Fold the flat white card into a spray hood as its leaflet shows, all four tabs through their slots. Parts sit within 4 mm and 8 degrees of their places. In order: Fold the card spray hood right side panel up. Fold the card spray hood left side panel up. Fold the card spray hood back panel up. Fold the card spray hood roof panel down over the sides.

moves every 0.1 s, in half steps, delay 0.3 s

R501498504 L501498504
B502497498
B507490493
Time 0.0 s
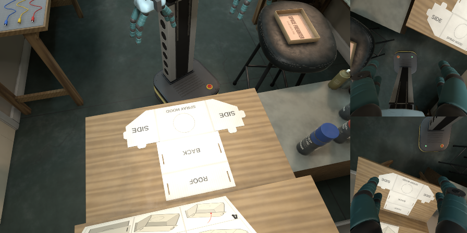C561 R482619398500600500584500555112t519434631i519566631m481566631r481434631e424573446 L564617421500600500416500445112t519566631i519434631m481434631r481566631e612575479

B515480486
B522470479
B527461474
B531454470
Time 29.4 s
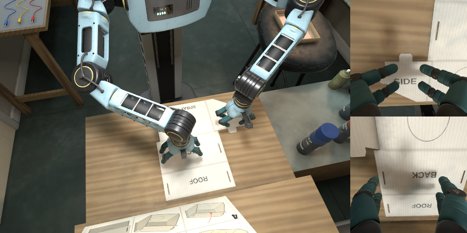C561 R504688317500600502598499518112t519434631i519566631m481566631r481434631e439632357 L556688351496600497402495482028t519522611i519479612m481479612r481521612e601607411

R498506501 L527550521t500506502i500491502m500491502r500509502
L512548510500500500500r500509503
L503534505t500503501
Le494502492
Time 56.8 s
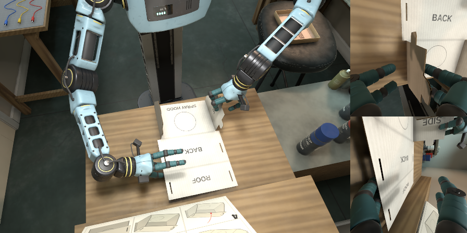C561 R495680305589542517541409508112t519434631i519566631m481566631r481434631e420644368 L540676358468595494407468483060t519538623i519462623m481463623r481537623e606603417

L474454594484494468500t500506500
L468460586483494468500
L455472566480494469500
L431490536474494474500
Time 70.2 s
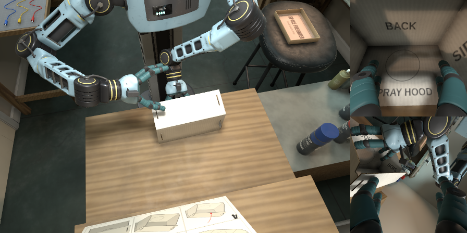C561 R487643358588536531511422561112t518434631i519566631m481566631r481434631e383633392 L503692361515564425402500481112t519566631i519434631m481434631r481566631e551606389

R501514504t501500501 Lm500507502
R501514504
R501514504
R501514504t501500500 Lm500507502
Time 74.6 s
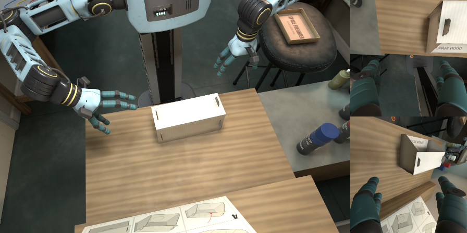C561 R455645334566575501572436528112t519434631i519566631m481566631r481434631e375614396 L553650384500600500402500478112t519566631i519434631m481434631r481566631e613591432

hold
hold
hold
hold
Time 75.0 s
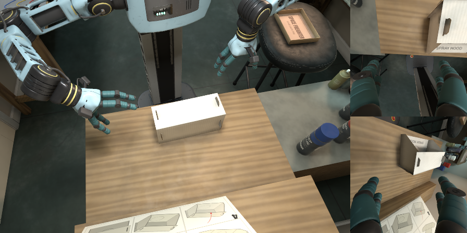C561 R455645334566575501572437528112t519434631i519566631m481566631r481434631e375614396 L553650384500600500402500478112t519566631i519434631m481434631r481566631e613591432

hold
hold
hold
hold
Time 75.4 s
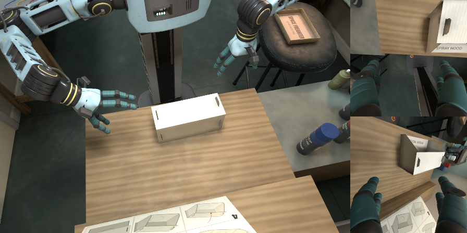C561 R455645334566575501572437528112t519434631i519566631m481566631r481434631e375614396 L553650384500600500402500478112t519566631i519434631m481434631r481566631e613591432

done
